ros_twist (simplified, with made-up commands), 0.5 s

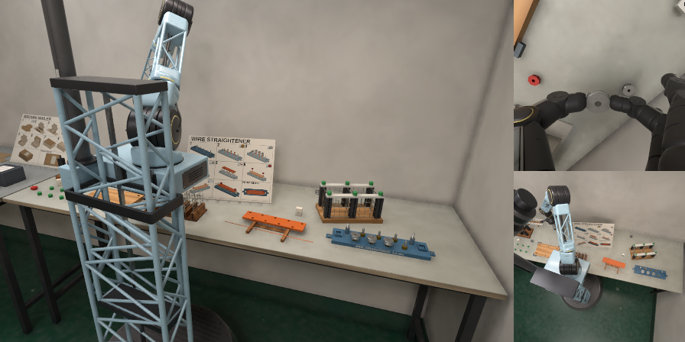R 471 424 142, 1 1 -100, 73 69 1, 28, tips 0 -29 157, 30 97 175, 0 23 159, -30 95 176. Base. Camera -694 -687 653, 85 38 -36, 41 -91 2

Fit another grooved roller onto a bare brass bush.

twist: {linear: {x: -0.013, y: -0.149, z: 0.181}, angular: {x: 0.01, y: 0.00, z: -0.10}}
gripper: {position: 0.013}
thumb: {thumb_x: 0.000, thumb_y: 0.000, thumb_z: 0.000}
index: {index_x: 0.000, index_y: -0.003, index_z: 0.001}
middle: {middle_x: 0.000, middle_y: 0.000, middle_z: 0.000}
ring: {ring_x: 0.000, ring_y: 0.000, ring_z: 0.000}
cmd_vel: {linear: {x: 0.000, y: 0.000}, angular: {z: 0.000}}
